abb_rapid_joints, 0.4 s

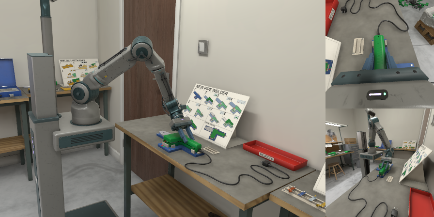R joints 49 47 28 115 75 -60 146, 466 -370 55, 2 -75 -66, -100 -3 1, 35. Torso joints 514. Base. Camera -381 -1398 575, 53 80 -26, 84 -54 4
MoveAbsJ [49.2,47.5,27.9,115.4,75.2,-59.7,146.2], vmax, fine, tool0;
g_MoveTo 34.9;
Set_torso [514.3];
Set_base [0.0,0.0,0.0];

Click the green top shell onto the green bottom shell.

MoveAbsJ [49.1,47.9,27.7,115.3,74.9,-59.7,146.4], vmax, fine, tool0;
g_MoveTo 21.3;
